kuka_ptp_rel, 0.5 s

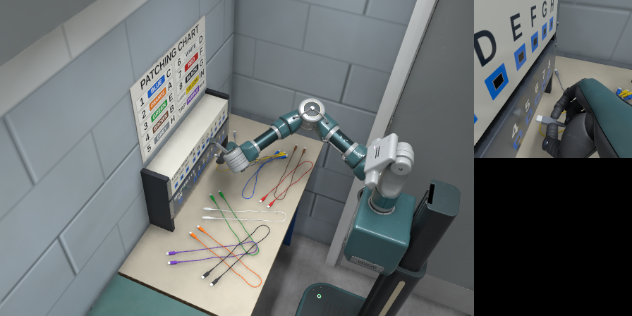R joints 108 24 -113 88 -118 101 -17, 661 -146 106, 54 -7 -84, -3 -100 6, 0, tips 18 35 105, 18 56 108, 7 45 63, -10 43 56, -22 42 51. Torso joints 540. Base. Camera 166 935 1345, 25 -65 -72, -92 -40 4

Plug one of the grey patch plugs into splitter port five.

PTP_REL {A1 -0.54, A2 -0.85, A3 0.14, A4 -2.31, A5 0.16, A6 -0.34, A7 -0.17}
